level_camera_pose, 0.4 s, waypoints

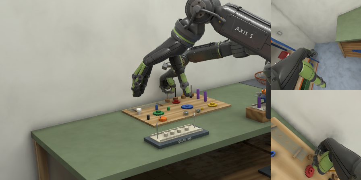R 121 617 2137, -1 100 1, -63 -1 78, 0, tips 17 34 107, 19 53 108, 6 44 74, -10 41 66, -22 40 59. L 49 293 1043, 0 100 0, 94 0 -34, 96, tips 15 12 123, 21 -106 124, 4 -106 125, -13 -107 122, -28 -104 102. Base. Camera 1517, -2 26 96, 100 6 0
R530654784499600501437499578000t500500500i500500500m500500500r500500500l500500500 L512573511500600500594500466096t500500500i500500500m500500500r500500500l500500500 B500500500

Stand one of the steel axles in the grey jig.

R530653784t501502498i501498498m500500498r500500497l501500498
